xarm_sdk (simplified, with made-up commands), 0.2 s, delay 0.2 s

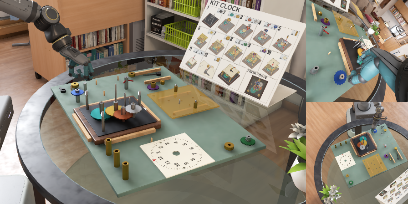R 431 62 100, 2 0 -100, 81 -58 2, 17, tips 14 18 91, 14 58 91, 5 37 63. Base. Camera 497 -1064 649, 13 86 -49, 99 -13 3
arm.set_servo_cartesian([430.6, 61.7, 99.7, 179.0, -0.4, 54.4])
arm.set_gripper_position(176)
arm.move_thumb(13.6, 18.0, 90.7)
arm.move_index(14.1, 57.9, 91.4)
arm.move_middle(5.2, 36.7, 62.6)
base.move(0.0, 0.0, 0.0)

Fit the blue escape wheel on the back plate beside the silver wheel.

arm.set_servo_cartesian([413.1, 75.8, 84.6, 179.9, -0.1, 54.4])
arm.set_gripper_position(143)
arm.move_thumb(13.6, 20.5, 90.3)
arm.move_index(14.2, 56.5, 91.8)
arm.move_middle(5.0, 36.9, 62.4)
